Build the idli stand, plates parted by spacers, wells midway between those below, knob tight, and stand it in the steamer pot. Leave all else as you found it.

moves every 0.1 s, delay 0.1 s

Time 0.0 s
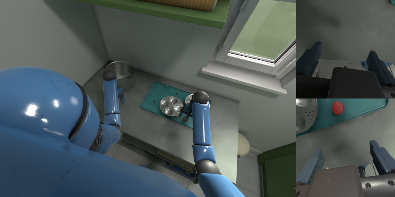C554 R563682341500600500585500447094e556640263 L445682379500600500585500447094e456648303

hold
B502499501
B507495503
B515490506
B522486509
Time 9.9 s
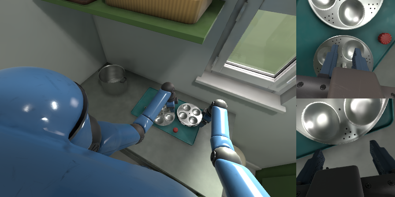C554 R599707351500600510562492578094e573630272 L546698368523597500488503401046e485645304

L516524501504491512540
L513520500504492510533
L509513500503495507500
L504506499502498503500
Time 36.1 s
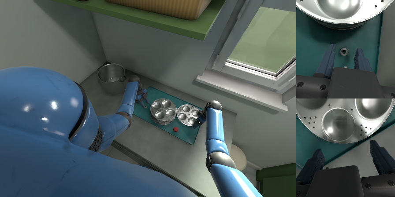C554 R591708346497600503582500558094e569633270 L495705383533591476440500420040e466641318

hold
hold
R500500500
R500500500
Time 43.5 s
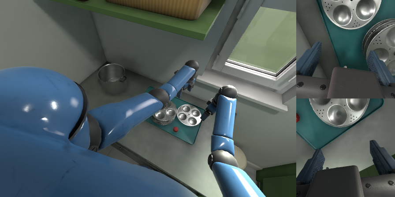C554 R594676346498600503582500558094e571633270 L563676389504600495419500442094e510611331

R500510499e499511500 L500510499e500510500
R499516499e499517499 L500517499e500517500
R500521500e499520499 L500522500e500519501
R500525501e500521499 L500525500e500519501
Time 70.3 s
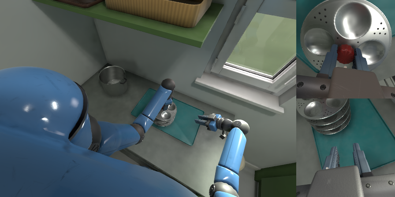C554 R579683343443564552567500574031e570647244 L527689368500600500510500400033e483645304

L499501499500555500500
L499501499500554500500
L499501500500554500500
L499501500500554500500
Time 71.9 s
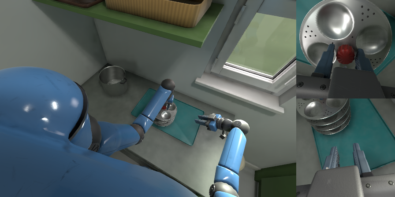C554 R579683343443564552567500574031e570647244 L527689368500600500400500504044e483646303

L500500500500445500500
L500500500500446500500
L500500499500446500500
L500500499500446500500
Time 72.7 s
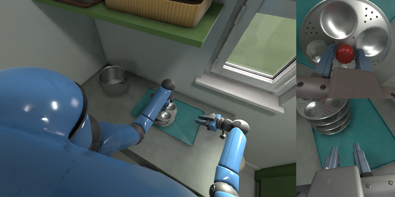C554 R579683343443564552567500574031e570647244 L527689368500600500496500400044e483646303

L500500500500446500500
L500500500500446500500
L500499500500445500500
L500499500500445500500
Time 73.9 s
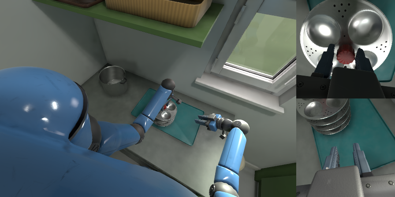C554 R579683343443564552567500574031e570647244 L527689368500600499562501578044e483645304

L500500499500446500500
L500499500500446499500
L500499500500446500500
L500500500500445500500
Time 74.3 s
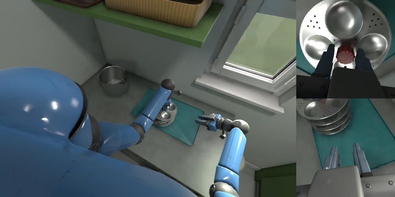C554 R579683343443564552567500574031e570647244 L527689368500600500484500599044e483645304

L500500500500449500500
L500500499500469500500
L500499500500490500500
hold
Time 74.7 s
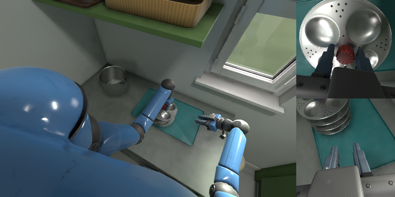C554 R579683343443564552567500574031e570647244 L527689368500600500432500573044e483645303

L500500500500500500460
L500500499500500500460
L500500499500500500460
hold
L500499500500500500462
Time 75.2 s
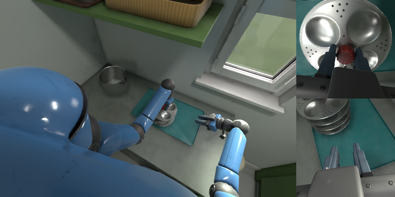C554 R579683343443564552567500574031e570647244 L527689368500600500432500573034e483646303

hold
hold
hold
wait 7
L500498499500524500500
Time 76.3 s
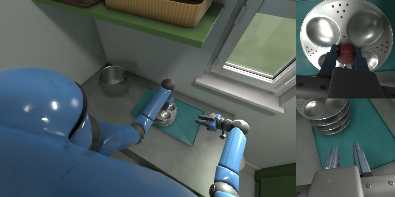C554 R579683342443564552567500574031e570647244 L527689368500600500432500573033e483645303

L500498499500547500500
L500498499500553500500
R500499499 L500499499500554500500
L500499499500554500500
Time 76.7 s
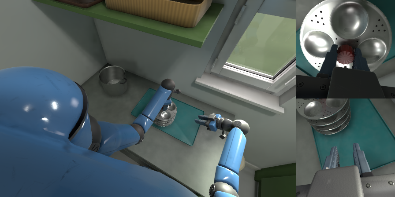C554 R579683342443564552567500574031e570647244 L527689368500600500491500600033e483645303

L500498499500555500500
L500499499500555500500
L500499499500554500500
L500499498500554500500
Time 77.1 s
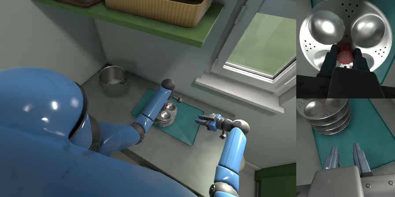C554 R579683342443564552567500574031e570647244 L527689368500600500568500573033e483645303

L500499498500554500500
L500499499500555500500
L500499499499555500500
L500499499499554500500
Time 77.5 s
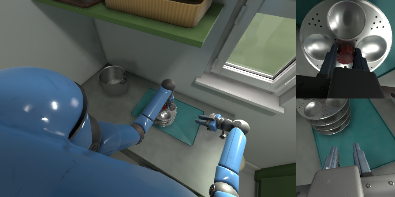C554 R579683342443564552567500574031e570647244 L527689368500600500600500499033e483646303

L499499499500554500500
L499499499500555500500
L499499499500554500500
L499499499500554500500
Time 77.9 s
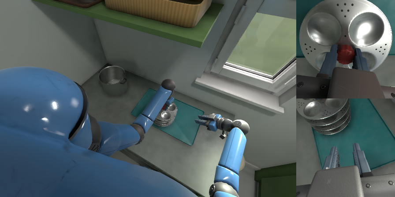C554 R579683342443564552567500574031e570647244 L527689368500600500566500425033e483646303

L499499499500554500500
L499499500500554500500
L499499500500555500500
L499499500500554500500
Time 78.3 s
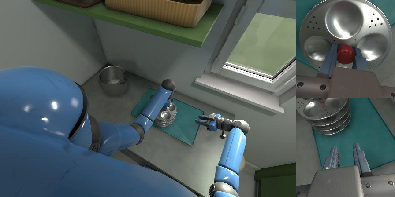C554 R579683342443564552567500574031e570647244 L527689368500600500478500402033e482646303

L499499500500554500500
L499499500500555500500
L499499500500554500500
L499499500500554500500
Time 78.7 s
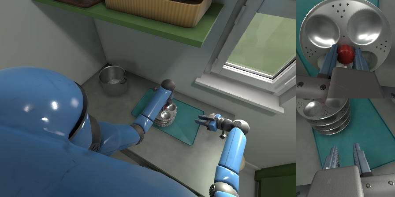C554 R579683342443564552567500574031e570647244 L527689368500600500419500442033e482646303

L499499500500555500500
L499499500500555500500
L499499500500550500511
L500499500500531500500
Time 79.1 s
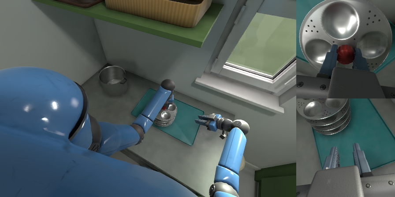C554 R579683342443564552567500574031e570647244 L527689368501600500402501521033e482646303

hold
L500499500500502500500
hold
L499499500
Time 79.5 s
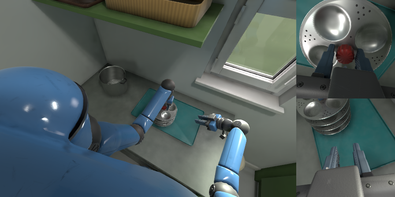C554 R579683342443564552567500574031e570647244 L527689368500600500408500538044e482646303

hold
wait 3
L500500500
L500501500
hold
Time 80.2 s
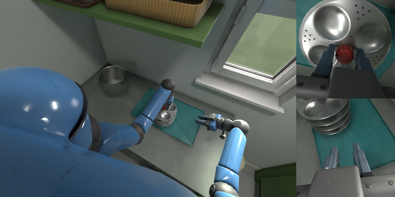C554 R579683342443564552567500574031e570647244 L527689368501600500408501538044e482646303

hold
hold
L500499500500478500500
L500499500500456500500
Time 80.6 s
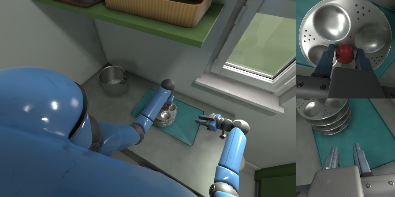C554 R579683342443564552567500574031e570647244 L527689368501600500406501534044e482646303

L500500500500450500500
L500500500500450500500
L500500499500449500500
L500499499500449500500
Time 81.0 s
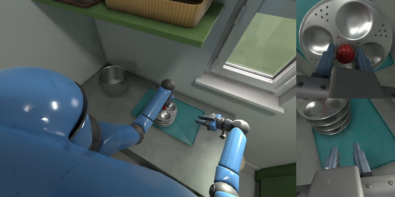C554 R579683342443564552567500574031e570647244 L527689368501600500409501459044e482646303

L499499500500450500500
L500500500500450500500
L500500500500449500500
L500500500500449500500
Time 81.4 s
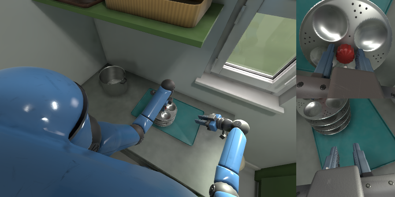C554 R579683342443564552567500574031e570647244 L527689368500600501464501407044e482646303

L500499500500449500500
L500499500499449500500
L500500500500450500500
L500500500500449500500
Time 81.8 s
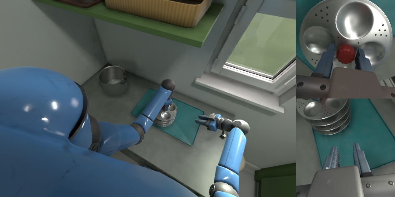C554 R579683342443564552567500574031e570647244 L527689368500600500549500413044e483646303

L500500499500449500500
L499499500500450500500
L499500500500450500500
L500500500500449500500
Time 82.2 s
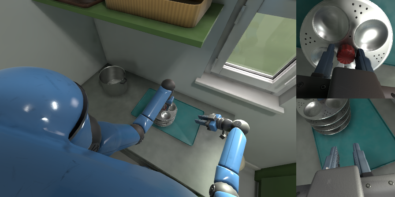C554 R579683342443564552567500574031e570647244 L527689368500600500593500463044e483646303

L500500500500449500500
L500499500500449500500
L500499499500449500500
L500500499500450500500
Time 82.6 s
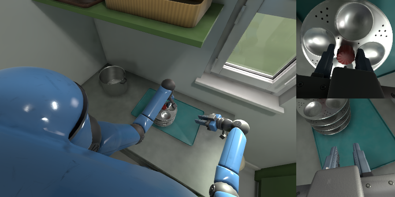C554 R579683342443564552567500574031e570647244 L527689368499600500592501540044e483645304

L500500500500450500500
L500500500501449500500
L500500500501449500500
L500500500500450500500
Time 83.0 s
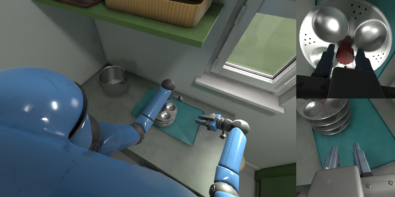C554 R579683342443564552567500574031e570647244 L527689368500600500528500596044e483646303

L500499500500450500500
L500499500500449500500
L500500499500449500500
L500500500500453500500
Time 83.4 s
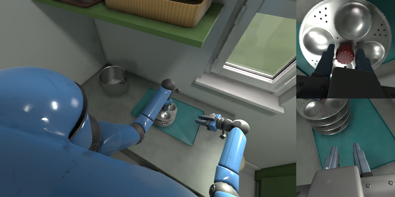C554 R579683342443564552567500574031e570647244 L527689368500600500462500592044e483645303

L500500500500471500500
hold
hold
L500499500501500500460
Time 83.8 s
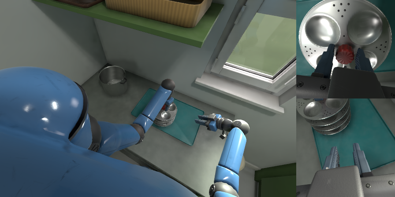C554 R579683342443564552567500574031e570647244 L527689368500600499432500573044e483645304

L500499500501500500460
L500500499500500500460
L499500499500500500460
L499500500500500500490
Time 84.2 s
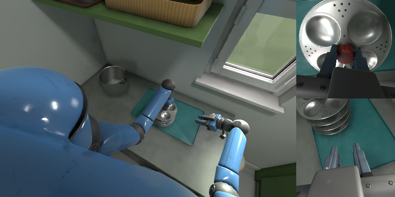C554 R579683343443564552567500574031e570647244 L527689368500600500432500573033e483646303

L499500500500500500490
L499500500500500500490
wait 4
L499500500500523500500
L499500500500547500500
L499500500500554500500
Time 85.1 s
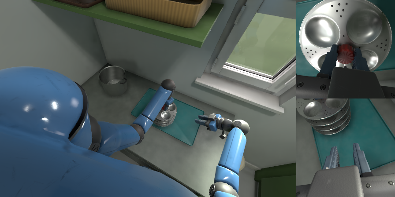C554 R579683343443564552567500574031e570647244 L527689368500600500443500582033e482646303

L499500500500554500500
L499500500500555500500
L499500500500555500500
L499500500500555500500
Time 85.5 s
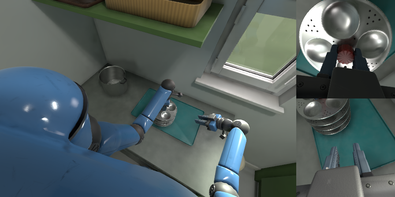C554 R579683343443564552567500574031e570647244 L527689368500600500522500598033e482646303

L499500500500555500500
L499500500500555500500
L499500500500555500500
L499500500500554500500
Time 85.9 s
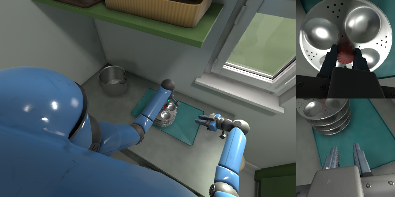C554 R579683343443564552567500574031e570647244 L527689368500600500587500549033e482646303

L499500500500554500500
L499500500500555500500
L499500500500555500500
L499500500500554500500
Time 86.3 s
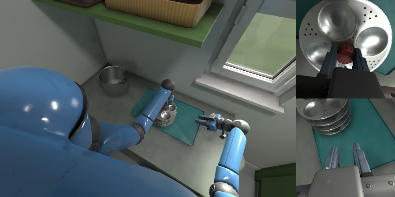C554 R579683343443564552567500574031e570647244 L527689368500600500595500468033e482646303

L499500500500554500500
L499500500500554500500
L499500500500554500500
L499500500500555500500
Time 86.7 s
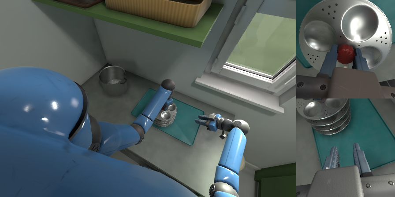C554 R579683343443564552567500574031e570647244 L527689368500600500540500408033e482646303

L499500500500555500500
L499500500500554500500
L499500500500554500500
L499500500500555500500
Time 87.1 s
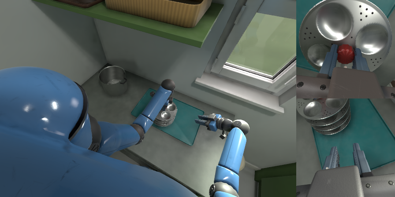C554 R579683343443564552567500574031e570647244 L527689368500600500459500409033e482646303

L499500500500554500500
L499500500500554500500
L499500500500554500500
L499500500500554500500
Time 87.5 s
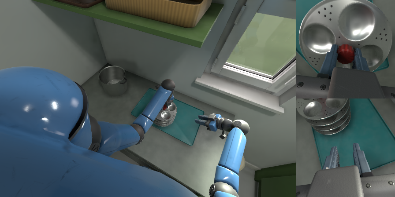C554 R579683343443564552567500574031e570647244 L527690368500600500405500469033e482646303

L499500500500551500511
L499500500500532500500
hold
hold
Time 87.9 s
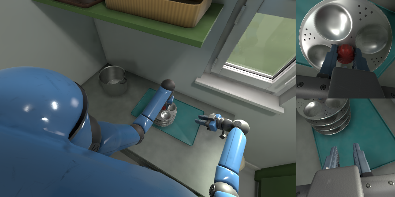C554 R579683343443564552567500574031e570647244 L527690368500600500407500537035e482646303

hold
hold
R485501504 L501500500500477500500
R469502509 L500500500500454500500
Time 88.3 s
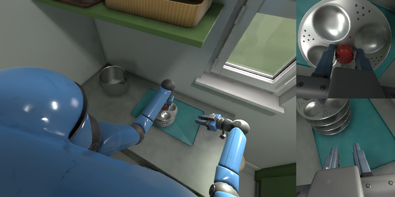C554 R579683342443564552567500574031e570647244 L527690368500600500407500537044e483646303

R457503512 L499499500500447500500
R451503514 L499499500500446500500
R451503515 L500500500500445500500
R454503514 L500500500500446500500
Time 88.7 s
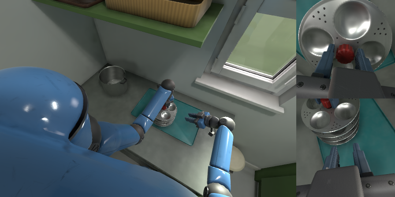C554 R561684348443564552567500574031e564649243 L527690368500600500407500463044e483646303

R465503510 L500500500500446500500
R477502506 L500499499500445500500
R489500503 L500499499500446500500
L500500500500446500500
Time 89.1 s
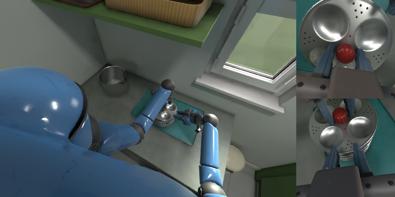C554 R545685352443564552567500574031e560649244 L527690368500600500465500406044e483646303

L500500500500446500500
L500500500500446500500
L500500500500445500500
L500500500500445500500
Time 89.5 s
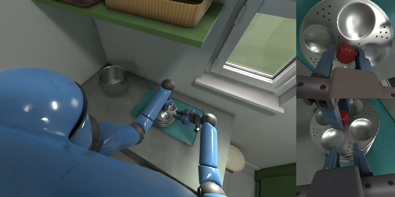C554 R544685353443564552567500574031e559649245 L527690368500600500555500416044e482646303

L500499499500446500500
L500499499500446500500
L500500500500446500500
L500500500500446500500
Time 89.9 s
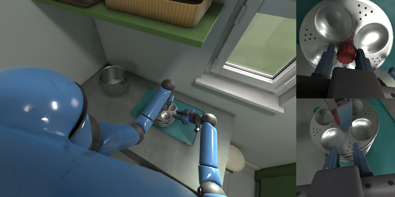C554 R545685353443564552567500574031e559649245 L527690368500600500597500474044e482646303

L500499500500446500500
L500499500500445500500
L500500500500445500500
L500500500500446500500
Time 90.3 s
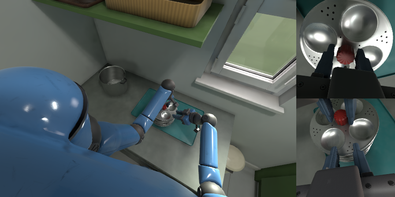C554 R545685353443564552567500574031e559649244 L527690368500600500584500555044e483646303

L500500500500446500500
L500500500500446500500
L500500499500446500500
L500499499500446500500
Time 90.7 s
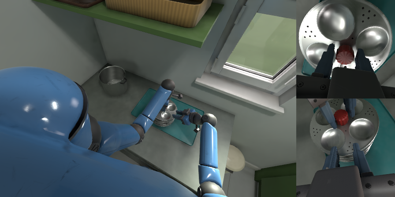C554 R545685353443564552567500574031e559649245 L527690368500600500505500600044e483646303

L500499500500446500500
L500500500500449500500
L500500500500469500500
L500500500500490500500
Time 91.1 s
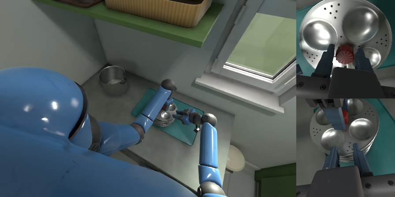C554 R545685353443564552567500574031e559649245 L527690368500600500439501579044e483646303

hold
L500499500500500500460
L500499500500500500460
L500500499501500500460
hold
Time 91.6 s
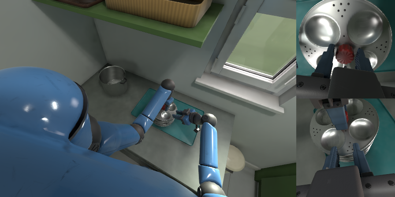C554 R545685353443564552567500574031e559649245 L527690368500600499432501573044e483646303

L499500500500500500466
hold
hold
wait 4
L499500500500523500500
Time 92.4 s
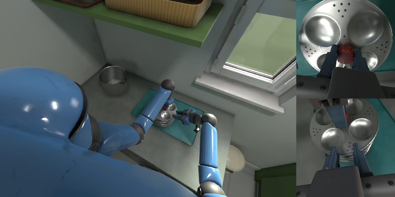C554 R544685353443564552567500574031e559649245 L527690368501600500432500573033e482646303

L499500500500546500500
L499500500500554500500
L499500500500555500500
L499500500500555500500
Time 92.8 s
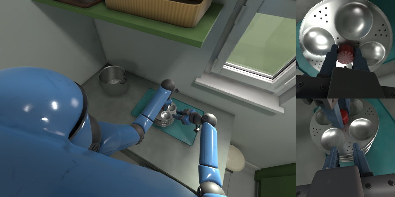C554 R544685353443564552567500574031e559649245 L527690368500600500481500598033e482646303

L499500500500555500500
L499500500500555500500
L499500500500555500500
L499500500500555500500
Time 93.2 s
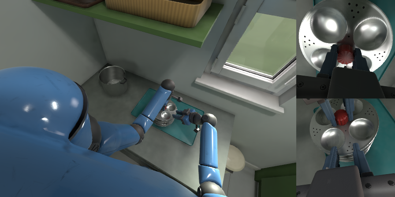C554 R544685353443564552567500574031e559649245 L527690368500600500568500573033e482646303

R499500500 L499500500500554500500
R495502503 L499500500500554500500
R492504507 L499500500500555500500
R491506508 L499500500500555500500
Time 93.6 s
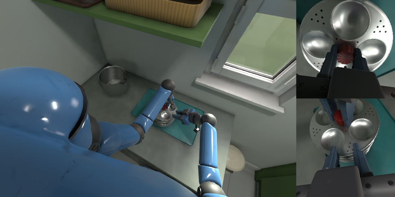C554 R544686353443564552567500574031e559649245 L527690368500600500600500509033e482646303

R491509508 L499500500500554500500
R494509505 L499500500500554500500
R498508501 L499500500500555500500
L499500500500554500500
